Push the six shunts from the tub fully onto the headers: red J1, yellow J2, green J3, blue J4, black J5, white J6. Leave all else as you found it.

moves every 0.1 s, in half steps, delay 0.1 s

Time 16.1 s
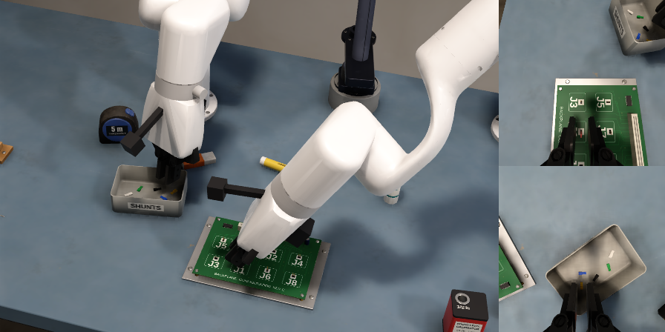C541 R471738510489599487423500564012e488614597 L501740469455588512526500596013e608640509

R503546504
R503536504 L500498500
R502520500498500500488 L498494500
L498484500
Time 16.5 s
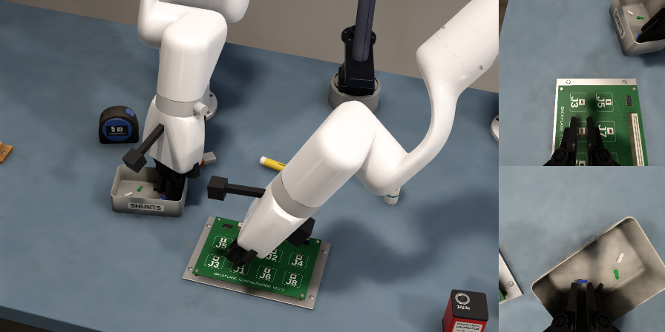C541 R471745510489599487423500564012e485611585 L501740469455588512526500597012e608640509

L500472500502494500497
L502458502508468499500
L507456503518438497500
L510452498524416500500
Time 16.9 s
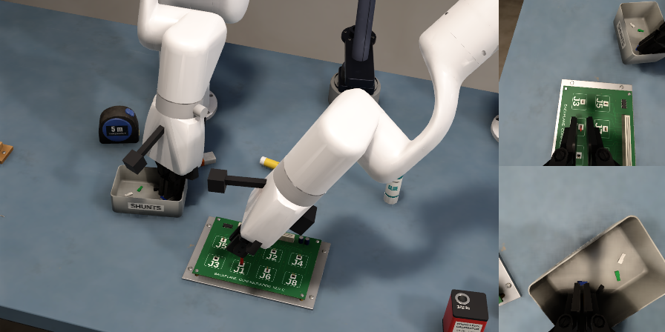C541 R471746510489599487423500564004e485610584 L502733470453588508505494600009e609634514

L515452492529404501500
L518452485529402505500
L514452484530402511500
L517456477533402515500
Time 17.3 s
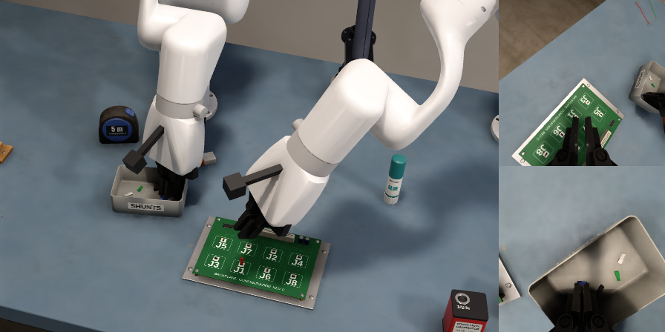C541 R471746510489599487423500564004e485610584 L505723467449586493443473578008e609625525

L516460475533404517500
L512464476529414518500
L509470478525428516500
L509480480518446513500
